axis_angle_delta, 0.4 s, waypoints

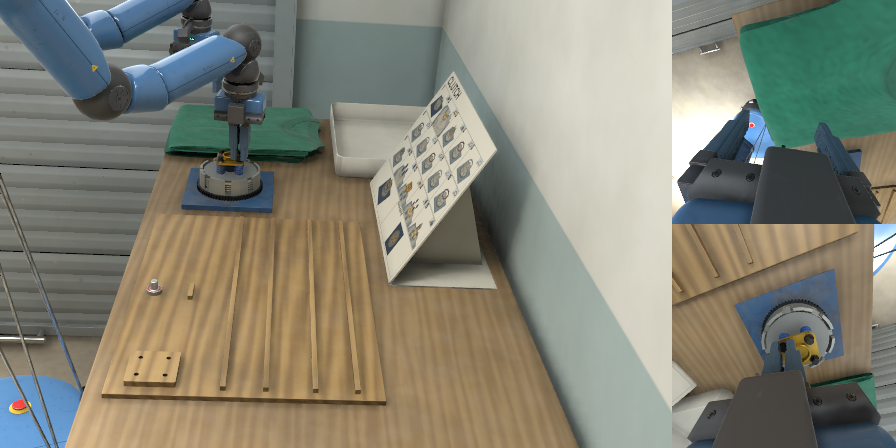R 548 14 99, 0 0 -100, -88 48 0, 9. L 553 352 137, 0 0 -100, 72 -70 0, 94. Base. Camera 43 -1519 777, 38 80 -46, 91 -40 7

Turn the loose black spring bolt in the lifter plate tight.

right position: 0.0 0.0 0.0; rotation: 0.00 -0.01 -1.00 21.7; gripper: 0.6
left position: 0.0 0.0 0.0
base: 0.0 0.0 0.0
